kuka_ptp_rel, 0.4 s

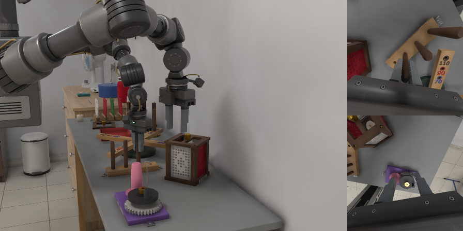R joints 122 38 -123 102 -73 21 122, 528 -324 250, 0 0 -100, 46 -89 0, 48. L joints 103 -9 -121 91 -57 12 44, 476 -26 95, 0 0 -100, -57 82 0, 15. Torso joints 767. Base. Camera 159 -1358 541, 32 92 -23, 94 -33 0

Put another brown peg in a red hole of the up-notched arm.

R: PTP_REL {A1 0.03, A2 -0.23, A3 0.01, A4 -0.28, A5 -0.09, A6 0.19, A7 -0.08}
L: PTP_REL {A1 7.12, A2 8.47, A3 2.84, A4 11.74, A5 -1.51, A6 1.32, A7 3.51}
L: GRIP(0.0)
SET_torso({t1 -1.2})
